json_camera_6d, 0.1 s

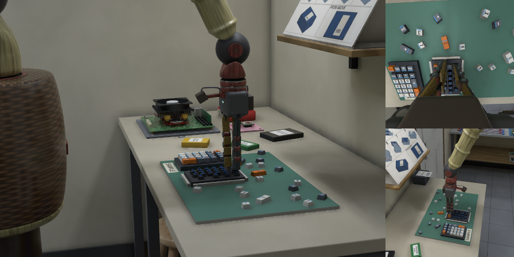R 104 79 1541, 3 97 22, 21 21 -95, 20. Base. Camera 483, -3 -97 -23
{"arm": {"position": [0.104, 0.079, 1.541], "rotation": [0.977, -0.075, 0.201, 0.212, 0.213, -0.954], "gripper": 0.020}, "base": [0.000, 0.000, 0.000]}

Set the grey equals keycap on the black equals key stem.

{"arm": {"position": [0.103, 0.076, 1.542], "rotation": [0.977, -0.076, 0.200, 0.212, 0.212, -0.954], "gripper": 0.020}, "base": [0.000, 0.000, 0.000]}
